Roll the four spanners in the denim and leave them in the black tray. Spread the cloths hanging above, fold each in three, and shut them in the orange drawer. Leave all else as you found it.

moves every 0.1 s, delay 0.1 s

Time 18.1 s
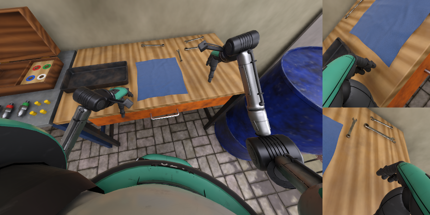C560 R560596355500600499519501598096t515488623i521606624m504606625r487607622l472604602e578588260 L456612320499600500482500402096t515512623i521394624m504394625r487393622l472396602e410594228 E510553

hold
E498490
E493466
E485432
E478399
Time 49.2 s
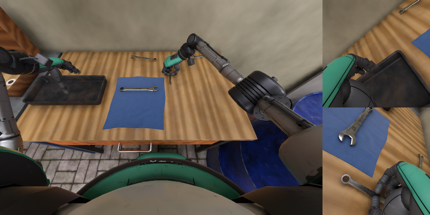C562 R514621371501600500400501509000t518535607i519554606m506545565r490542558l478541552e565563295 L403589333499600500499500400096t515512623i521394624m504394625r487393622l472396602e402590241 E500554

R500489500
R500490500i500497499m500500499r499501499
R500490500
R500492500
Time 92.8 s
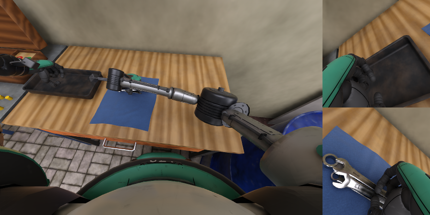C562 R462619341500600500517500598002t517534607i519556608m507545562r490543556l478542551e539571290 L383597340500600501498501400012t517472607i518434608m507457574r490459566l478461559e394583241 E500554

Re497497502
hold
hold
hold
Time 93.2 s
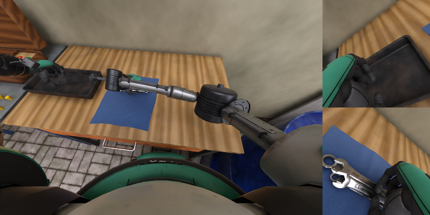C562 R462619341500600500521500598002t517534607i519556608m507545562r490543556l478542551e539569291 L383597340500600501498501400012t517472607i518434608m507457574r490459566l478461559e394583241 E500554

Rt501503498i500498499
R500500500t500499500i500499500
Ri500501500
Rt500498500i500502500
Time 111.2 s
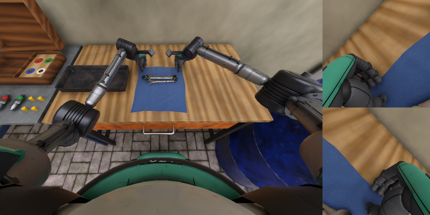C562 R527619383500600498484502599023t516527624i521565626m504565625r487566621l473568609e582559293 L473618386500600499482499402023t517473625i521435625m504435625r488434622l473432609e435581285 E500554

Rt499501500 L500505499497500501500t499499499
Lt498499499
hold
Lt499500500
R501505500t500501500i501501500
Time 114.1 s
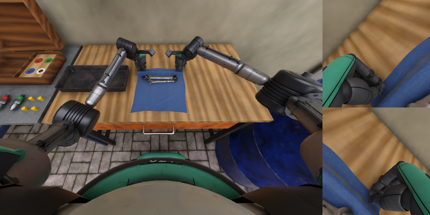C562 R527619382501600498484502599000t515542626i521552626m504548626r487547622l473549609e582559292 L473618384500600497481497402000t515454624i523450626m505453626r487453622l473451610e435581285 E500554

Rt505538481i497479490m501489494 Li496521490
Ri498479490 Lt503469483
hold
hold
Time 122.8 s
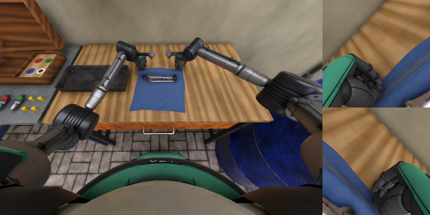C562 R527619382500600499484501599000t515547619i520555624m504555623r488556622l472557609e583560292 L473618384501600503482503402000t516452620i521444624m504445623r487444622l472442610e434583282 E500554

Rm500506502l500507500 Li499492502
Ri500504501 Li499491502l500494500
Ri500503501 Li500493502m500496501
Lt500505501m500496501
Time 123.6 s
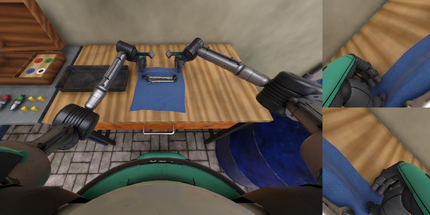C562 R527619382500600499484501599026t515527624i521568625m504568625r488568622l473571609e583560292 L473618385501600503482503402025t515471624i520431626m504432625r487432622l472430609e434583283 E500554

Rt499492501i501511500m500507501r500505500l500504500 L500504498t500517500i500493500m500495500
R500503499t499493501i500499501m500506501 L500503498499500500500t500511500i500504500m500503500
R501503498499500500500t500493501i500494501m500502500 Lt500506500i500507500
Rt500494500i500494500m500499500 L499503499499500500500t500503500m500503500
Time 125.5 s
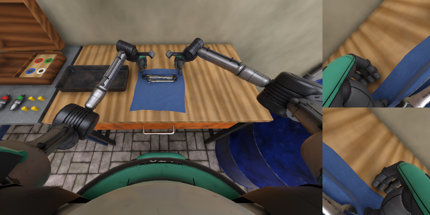C562 R527619381499600499484501599041t515518625i521574626m504574625r488575622l472577609e584560292 L473618383500600500482500402038t515479625i521426625m504426625r487425622l472424609e434582283 E500554

R501505501500500499500 L500504501498500500500t500499499
hold
Rt500502500 L500504501t500500499
R501505500 L500505500t500502500
Rt500503499i500501499 Li499499501m500499501
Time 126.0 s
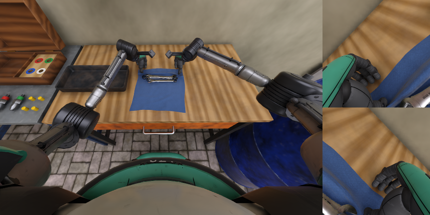C561 R527619381500600499484501599042t515518625i521574626m504574625r488575622l472577609e583560292 L473618384500600499482499402037t515478624i521427625m504427625r487425622l472424609e434582284 E500554

Lt500502501i499498501
Lt500502501m500498501
Rt499502500i500500501
Li500497501
Rt500503500i500499500m500498500r500498500l500498500 Lt501500500i500499500m500499500r500502500l500502500
Ri500499500m500499500r500494500l500494500 Lt500499500i500501500m500501500
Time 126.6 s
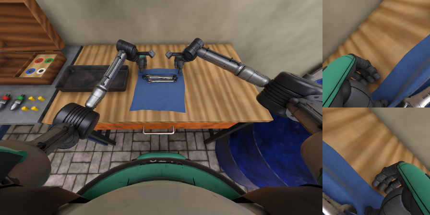C561 R527619381500600499484501599039t515520624i521574625m504574625r488575622l472577609e583560292 L473618384500600499482499402038t515480625i521427625m504426625r487425622l472424609e434582284 E500554

Rt501507499i500496499m500498499 Ll500501500
Rt501513498i500493499m500497499 Lm500502500
R500505500t501515497i499491499m500496499 Lt500497500i500502500m500503500r500502500l500502500
Rt501517495i499490498m500494499r500498500l500498500 Lt500496499m500501500r500505500l500505500
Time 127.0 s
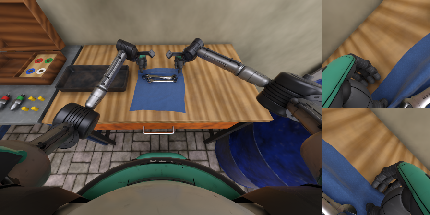C562 R527619381500600499484501599027t516529623i521571625m504571624r488569622l472571609e583560292 L473618384500600499482499402037t515480624i521427625m504428625r487427622l472425609e434582284 E500554

Rt501511497r500497500l500497500 Lt501490498i500505499m500501499r500505500l500505500
Rt500502500i500495499m500496500r500496500l500496500 Lt501485497i500508499m500503499r500504500l500504500
R500504499t499485505i501504502m500501502r500501500l500501500 Lt501486497i500509498
R500505499i501506503m500502502r500503500l500503500 Lt501484495i500512497m500505499r500502500l500502500
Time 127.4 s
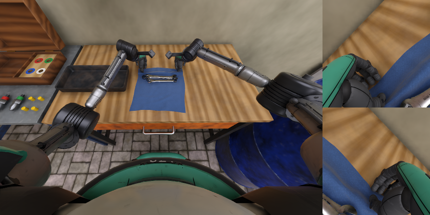C562 R527620381500600499484501599010t516540620i520563623m504566624r488566622l472568609e583560291 L473618384500600500482500402021t516467622i521431625m504431624r487433622l472431609e434582283 E500554

Rt499491503i501505503m500501502r500501500l500501500 Lt501488496i499510498m500505499r500503500l500503500
Rt499497502i500503501m500501501r500495500l500495500 Lm500505500r500503500l500503500
R500506499t499495501i500502500m500499500r500499500l500499500 L500504501t500499500r500503500l500503500
Rt499494501i500502500 Lt500504503i500500501m500502501r500503500l500504500
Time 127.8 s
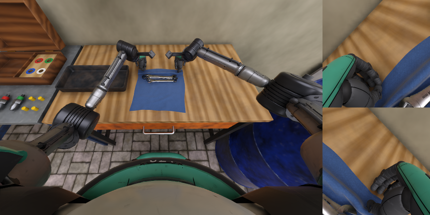C561 R527619381500600499484501599019t515532624i521566625m504567625r488565622l472567609e583560292 L473618384500600499482499402000t517454618i520442623m504436623r487436622l472434609e434582283 E500554

R501505500t499493502i500501501 L500505500t499507503i501498501r500503500
Rt499492502 Lt499507504i501497502r500503500l501503500
Rt500496501i500500501m500498500r500498500l500498500 Lt499505502
Rt500501500i500498500m500499500r500493500l500493500 Lt499506502i500496502m500499502r501500500l501500500
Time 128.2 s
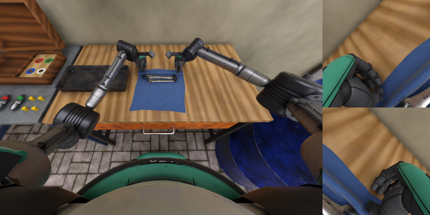C561 R527619381500600499484501599021t515530624i521566626m504566625r488567622l472569609e583560292 L473618384500600499482499402005t516459622i521442623m504438623r487440622l472438609e434582284 E500554

Rt500507499i500496499m500498500 Lt499509502i500495501r500497500l500497500
Rt500499500i500499499m500499500r500501500l501501500 Lt499510503i500494502m500498502r500495500l500495500
Lt499509502i500494502
Rt499495501 Lt499509502i500494502m500497501
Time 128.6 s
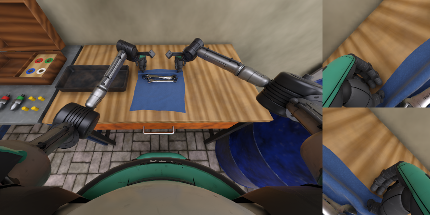C561 R527619381500600499484501599016t516533623i521564625m504564625r488563622l472565609e583560292 L473618384500600499482499402011t515464623i521440624m504438625r488436622l473435609e434582284 E500554

Rl500501500 Lt499509502
Rt499494502i500500501m500501500 Lt499509502i500494502m500497501
R500504500t499493502 Lt499509502i501493502m499497501
R501500500t499492502 L499503499
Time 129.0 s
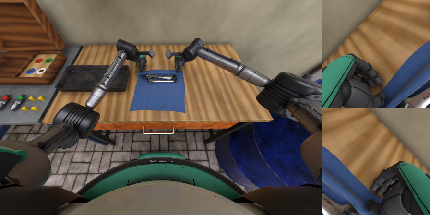C561 R527619381500600499484501599017t516532624i521564625m504564625r488565622l473567609e583560292 L473618384500600499482499402017t515469624i521438625m504436625r488435622l473434609e434582284 E500554

R501496500 L498498499498500501500t499508501e495497502
R502491501499501499500t498494501 L497494500i500495501m500500501e494495504
R501487501t499499500 L497489501t499500500i500496500m501501500
R501486500t500503499 L498487500t500495499i500502499m501502499
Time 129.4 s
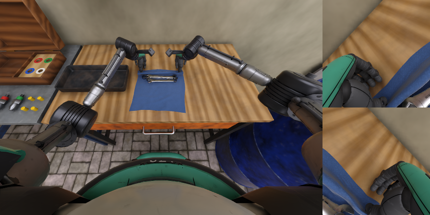C562 R527617381501600498485502599024t515525625i521564626m504565625r488565622l473567609e584559291 L472616383499600497482497402029t514476625i521432627m503434626r488435622l473434609e433581284 E500554

R501488499t501502499i500502500m500501500r500502500l500502500 L499487500499499500500t501497499i500501499m500499499r500497500l500497500
R501492500t500495499i500508499m500507500r500507500l500508500 L499491500t501504499i500495499m500493499r500492500l500492500
R500497500500501500500t500489500i500513500m500512500r500510500l500513500 Lt500512500i500489500m500487500r500490500l500488500
Rt500485500i500516500m500515500r500511500l500514500 Lt500516500i500485500m500485500r500488500l500487500
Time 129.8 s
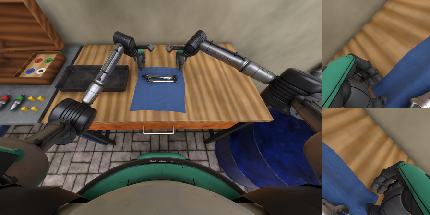C562 R528613381501600498485502599030t515524624i521569625m504569625r488570622l473572609e585557292 L472612383499600497483497401031t515476624i521430625m504430625r488430622l473428610e433579285 E500554

R500500499t500483500i500517500m500517500r500513500l500513500 L499500499t500517500i500484500m500483500r500486500l500484499
Rt500482500i500517500m500517500r500516500l501512499 L499500499t500518500i500483500m500483500r500484501l500484497
R502500499t500486500i500513500m500514500r500516500l501510498 L499500499t500514500i500487500m500486500r500484500l500488497
R501500500500501500500r500512499l500508497 L499500499500499500500t500508500l500493497
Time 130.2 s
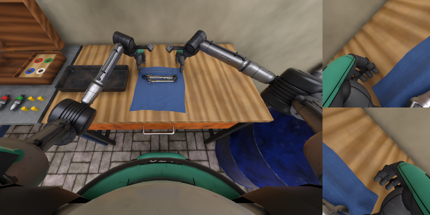C562 R528613381501600498486502599073t515503625i521592626m504591625r487588622l473591609e585557292 L471612383499600497483497401075t515498625i521408626m504409625r487411623l473407608e432579285 E500554

R501500500i500503500l499505498 L498500499m500497500l500497499
R501500499t500499500 L498500499
L498500499
R501500499500501500500 L499500499500499500500
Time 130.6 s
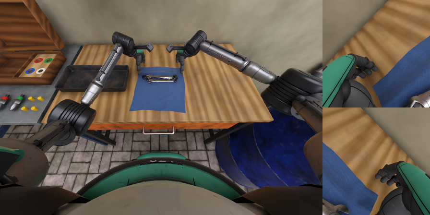C562 R529613381501600498487502599084t515497624i521596626m504596625r487597621l472597606e585557292 L471612383499600497484497401084t515503624i522404626m504404625r487404622l472402606e432580285 E500554

R501500499 L499500499
R501500499 L499500499
hold
R501500499 L498499499500499500500
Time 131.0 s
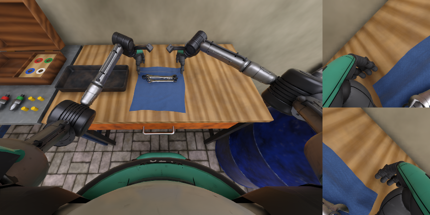C562 R529613380501600498488502599084t515497624i521596626m504596625r487597621l472597606e586558291 L470612382499600497485497401084t515503624i522404626m504404625r487404622l472403606e432580284 E500554

R501500499500501500500
L498500499
R500499499
hold
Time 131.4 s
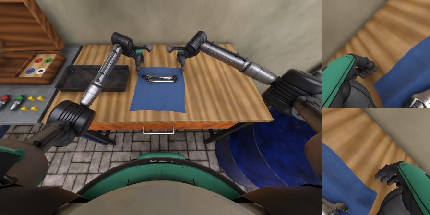C562 R529613380501600498489502599084t515497624i521596626m504596625r487597621l472597606e586558291 L469612382499600497486497401084t515503624i522404626m504404625r487404622l472403606e431580284 E500554

R501500500
L499500500500499500500
hold
hold
L500499499
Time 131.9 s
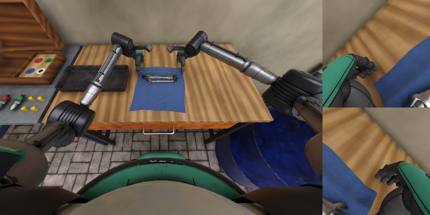C562 R530613380501600498489502599084t515497624i521596626m504596625r487597621l472597606e586558291 L469612382500600497487497401084t515503624i522404626m504404625r487404622l472403606e431580284 E500554

hold
L500500500
R500503499 L500503500501500500500
R500507499500501501500 L500506499
R500509499 L500508499
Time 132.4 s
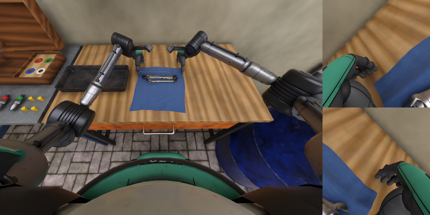C562 R529613380501600498488502599084t515497624i521596626m504596625r487597621l472597606e586558291 L469612382500600497487497401084t515503624i522404626m504404625r487404622l472403606e431580284 E500554

R500509499 L501508500501501500500
R500509499 L501509499
R500509499 L500508499501500500500
R500506500 L500505500
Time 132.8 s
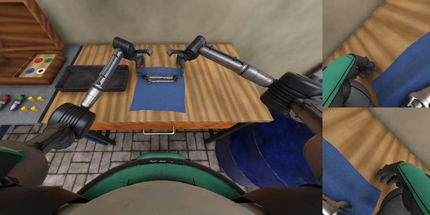C562 R529617380500600498489502599084t515497624i521596626m504596625r487597621l472597606e585560290 L470616382499600498486498401084t515503624i522404626m504404625r487404622l472403606e431582283 E500554

hold
hold
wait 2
R500501499 L500501499
R500502499
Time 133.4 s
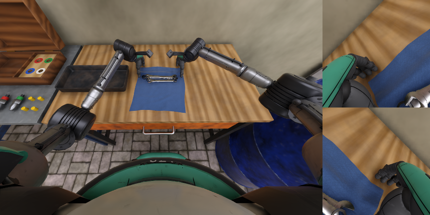C562 R529619380500600498489502599084t515497624i521596626m504596625r487597621l472597606e585560290 L470617382500600499486499401084t515503624i522404626m504404625r487404622l472403606e431582282 E500554

R500502500 L500502500
R500503500 L500503500
R500503500499500500500
hold
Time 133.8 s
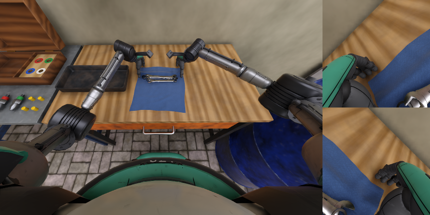C562 R529619380500600498489502599084t515497624i521596626m504596625r487597621l472597606e585560291 L470618382500600499486499401084t515503624i522404626m504403625r487404622l472403606e431582282 E500554

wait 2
Lm500501501
hold
Rm500501501
hold
R500502499m500499501r500496500l500497501 Lt500499500r500503500l500503501
R500503498t501506501i500498500m500498500r500494500l500495502 L499503498t500492501i499503500m500502500r500505500l500504502
R500503498t501514501i500493501m500495500 L499503497t501483501i499508501m500505500
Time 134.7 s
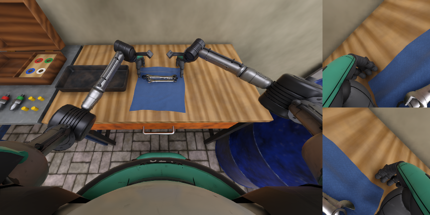C562 R529619380500600498489502599084t515498625i521596626m504597625r487595621l472595607e585560291 L470618382500600500486500401084t515502625i521404626m504403625r487405622l472405607e431582282 E500554

R500503497t501526500i500488501m500491500 L499503497t501473500i499514501m500509500l500502501
R501503496t501524499i500488501m500491500r500498500 L499503497t501475499i500513501m500510500r500502500l500503501
R501503497t502528496i499485499m500490499r500496500l501497501 L499503498t501477496i500512499m500509499r500505500l500505501
R501503498t502525493i499482497m500487498r500491500l501492501 L500503498i500512498m500512499r500510500l500509501
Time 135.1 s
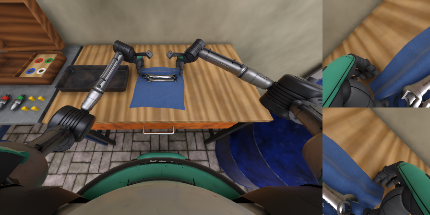C561 R529619379500600498489502599051t516521625i521586627m504588625r488590621l472592608e586561291 L469618381500600499486499401048t516477625i521417627m504412625r488410622l472409608e431583282 E500554

R501503498t500512496m500487499r500487500l500487501 L500503497t500497498i500511498m500511499r500514500l500512500
R501503497t499501499i500492499l499492500 Lt500502500i500507499m500507500l500507500
R500502496t499487503i501503501m500501501r500498500l500499500 L499502496t499510502i500498500m500499501r500502500l500501500
R500502496t499482504i501506501r500501500l500501500 L499502496t499513502i500495501l500498500
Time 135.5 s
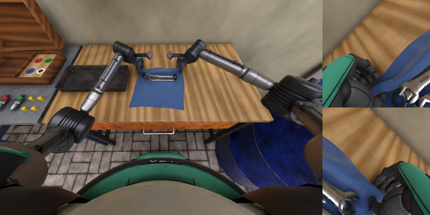C562 R529619378500600498489502599022t516536621i520572624m504574624r488578621l472580609e587561289 L469618380500600499486499401031t516471622i521426625m504424624r488423622l472420609e430584280 E500554

R500502496t499478503i501510501m500508501r500505500l500504500 L499502496t499517502i500492501m500494501r500493500l500496500
R500502497t499488502i501505501m500502501r500500501l500500499 Lt500510500i501496500m500498500r500498500l500498500
R500503497t499492501i500505501m500501501r500501500l500501500 L500502498t500508500i501496500m500499500r500499500
R500503498t500498500i500501500m500497500r500497500l500497500 L500503498t500502500i501500500m500502500r500503500l500502500
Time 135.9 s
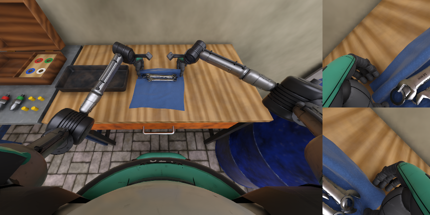C562 R530619376500600498490502599048t515516624i521578625m504580625r488580622l472582609e588561289 L469618379500600499486499401051t515486624i521421625m504419625r487419622l472417609e429584280 E500554

R500503497m500497500 L499503497t500499500i500499500m501500500
R501503497i501499500m500497500 L499503497t500492500i500503500m500501500r500505500l500505500
Rt500502500i500498500m500499500r500496500l500497500 Lt500487499i500507500m500502500
Rt500507500i500495500r500495500l500496500 Lt501483497i499510499m500504499
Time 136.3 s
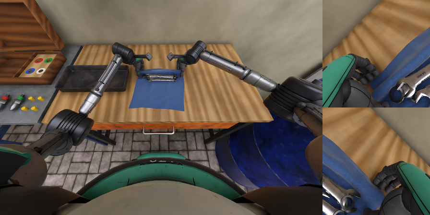C562 R530619375500600498489502599048t516516624i521580625m504577625r488578622l472580609e588561288 L469618378500600499486499401049t515484624i521420625m504419625r488423622l472421609e429585279 E500554

Rt500509499i500494499m500499499 Lt501488498m500504499r500503500l500503500
R500503499t500507499r500497500l500497500 Lt500496500m500504500r500504500l500504500
Rt500503500i500496500m500498500r500497500l500497500 Lt499502501i500503500r500505500l500505500
Rt499500500l500497500 Lt499504501
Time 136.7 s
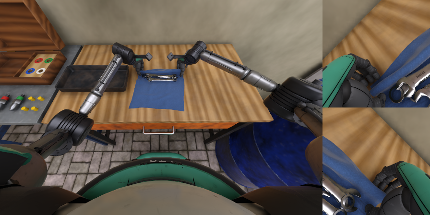C562 R530619375500600498489502599037t516524624i521575625m504576624r488573622l472575609e588561288 L469618378500600499486499401030t516471623i520427625m504425625r488427622l472425609e429585279 E500554

Rt500499500r500498500 Lm500502501r500503500l500503500
Rm500499500r500498500l501498500 Lt500503501m500501500
Rt500499500 Lt500503501i500501500r500502500
Lm500501500l500501500
Rt500499500i500499500l500499500
R500502500497500500500t500498500r500501500l500501500 L500501500497500500500t500503500r500499500l500499500
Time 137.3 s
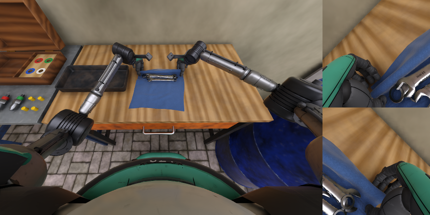C562 R530619375500600498489502599037t515523624i521575625m504575625r488569622l473572609e588561288 L469618378500600499486499401032t515474624i521428625m504426625r488432622l472429609e429585279 E500554

R500502500495500499500t500496500i500501500m500501500r500505500l500505500 L500501500495500501500t500506501i500498501m500499501r500495500l500495500
R500501501493500499500t500495500i500502500m500502500r500507500l500507500 L500501501494500501500t500507501i500497501m500498501r500492500l501493500
R500501501493500499500t500498500i500499500m500500501r500504500l500504500 L500501501494500501500t500503500i500499500m500501500r500496500l501496500
R500502501m500499500 L500502502495500500500m500501500
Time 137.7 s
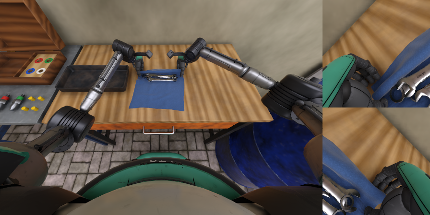C562 R530619376500600492489508599042t515519624i521576625m504576625r488575622l473577609e587560290 L469617378499600493486493401039t515480625i521427625m504426625r488426622l472424609e430583281 E500554

R500503502t500502501m500498500r500498500l500498500 L500502503t500497500i500501500m500503500r500503500l500502500
R500503502t500503500m500499500r500495500l500495500 L500502502t500496500m500501500r500506500l500506500
R500503502t501510499i500496500m500498500r500495500l500495500 L500502502t501489499i500503500m500501500
R500503503t501519496i500491499m500495499r500496500l500496500 L500502503t501480495i500508498m500504499r500504500l500504500
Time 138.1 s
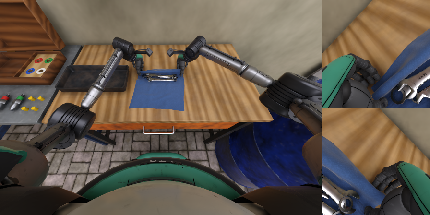C562 R530618376500599490489510599038t515521624i521573625m504574625r488572622l473574609e585560291 L469617378499600490486490401033t515477624i521429625m504428625r488430622l473428609e431582283 E500554

R500502503t502522494i500489498m500493498r500497500l500497500 L500502503t502474492i500513497m500507498r500503500l500503500
R500502502t502523492i499486496m500491498r500496500l500496500 L501501503t502480493i500512497m500507498r500503500l500503500
R499501502t501515495i499489498m500492499r500495500l500495500 L501500502t501489496i500508498m500506499r500504500l500504500
R499500503i500493499m500494500r500495500l500495500 L501500502t500495499i500506499m500504500r500504500l500504500
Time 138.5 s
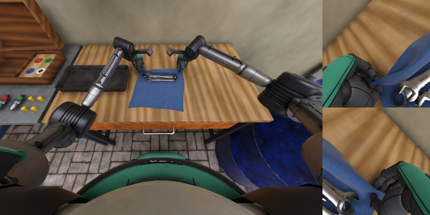C562 R530619377501599489489511599002t517546618i521560622m504565623r488567622l472569609e584560291 L469618379499599490486490401002t517454619i521440623m504435623r488434622l473432609e432581283 E500554

R499500503t501507498i500492499m500495500r500495500l500495500 L500501502m500503500r500504500l500504500
R500501503r500495500l500495500 L500501503i500507499m500503500r500504500l500504500
R500502503t500507498i500492498m500497500r500496500l500496500 L500502503t501493497m500503500l500503500
R500502503t500506498m500497500r500496500l500496500 L501502503t501492497i499507498m500503500r500503499l500503500
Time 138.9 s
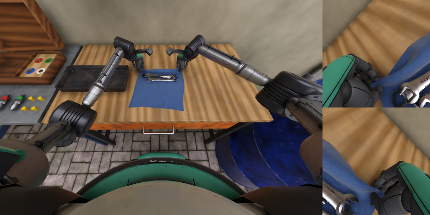C562 R529619378501599489489511599000t517546619i521559624m504559623r488561622l472563609e583560292 L469618380499599490486490401000t516455620i521441623m504439623r488439622l472437609e432580284 E500554

R500502503t500505499i500493498 L501502503t501492497
Rt500503500i499494499r500497500l500498500 Lt501494498i499505499r500502500l500502500
R500502502t500501500i499496499l500498500 Lt501496499m500501500l500502500
Rt500499501i500498500m500500501r500498500 Lt500498500i500504500m500500501r500502500
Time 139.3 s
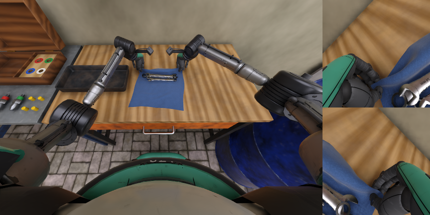C562 R529619379500599489489511599000t516544621i521558624m504557624r488557622l472559609e582560292 L470618381499600490486490401000t516456620i520442624m504441623r488442622l472440609e433580285 E500554

Rt500497502i500499500m500501501l500498500 L499503501t500499501i500502500
Rt499496502i500501500 Lt500501501l500501500
Ri500501500r500499500 Lr500502500l500502500
Rt500498501i500501501l501499500 Lt500501501i500500501
Rt500498501i500502501r500499500 Lt500502501i500499501m500499501
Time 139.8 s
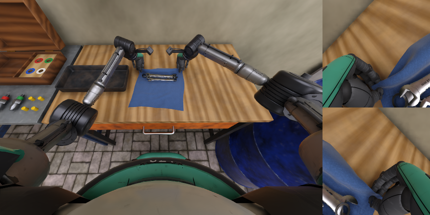C562 R529619379500599489489511599003t515539623i521556624m504558624r488555622l472557609e582560292 L470618381499600490486490401001t515459622i520444624m504441624r488444622l472442609e433580285 E500554

Rt501504499i500499500m500499500 Lt501496499i500502500m500501500
Rt502516494i500493498m500496499r500499500 Lt502484494i500508497m500505499r500501500l500501500
Rt503526487i499487495m501493497l500499500 Lt504474487i500514494m500508497
Rt503526486i499486494m501493497r500499500 Lt504473486m500508497r500501500l500501500
Ri499485494 Li499515493r500501500l501502500
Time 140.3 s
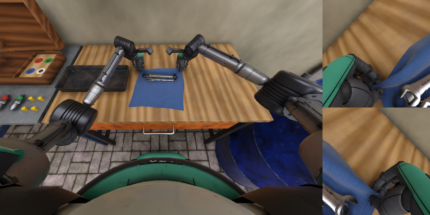C562 R529619379500599490489510599000t515543622i521556624m504555624r488554622l473556609e582560292 L470618382499600490486490401000t515457622i521445624m504444624r488446622l472444609e433580285 E500554

Rm500494498r500499500 Lr500501500
Rl500499500 Lt503474487i497515494m501505498r500502500
Rt504525487i499484493m500493497r500499500 Lr500501500
Rl500499500 Lr500501500
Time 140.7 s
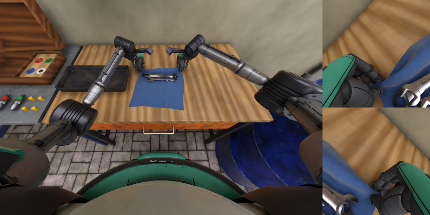C562 R529619379500599490489510599000t515544621i521556625m504555624r488553622l473555609e582560292 L470618382499600490486490401000t516456622i523444624m504446623r488447622l473446609e433580285 E500554

Rr500499500 Li498517493m500506498r500501500l500501500
Rl500499500 Lt504474486
Li499518493
Lr500501500l500501500
hold
Lt504473486i499518492m501506497
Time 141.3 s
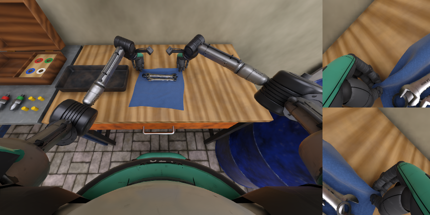C562 R529619379500599490489510599000t515544622i520556625m504555624r488552622l472553609e582560293 L470618382499600491486491401000t515456622i521444625m504447624r488449622l473447609e433580285 E500554

R501502500 L500503499
R501500500 L500501499
R501498500 L500499499500500501500
R501495499 L499496499
R500491498501500500500 L499493498
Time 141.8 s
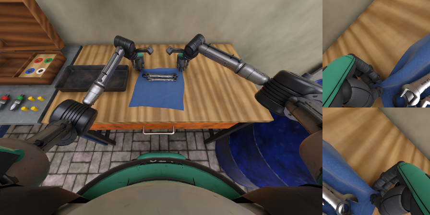C562 R529619379501599489489511599000t514544622i520556625m504555624r488552622l472553609e582559292 L470617381498600490486490401000t516456623i522444625m504446624r488449622l473447609e433580285 E500554

R500489498 L500490497
R500490497501500499500 L500490496
R500491497i500483493 L500490496501499500500
R500491496501500500500 L500491496
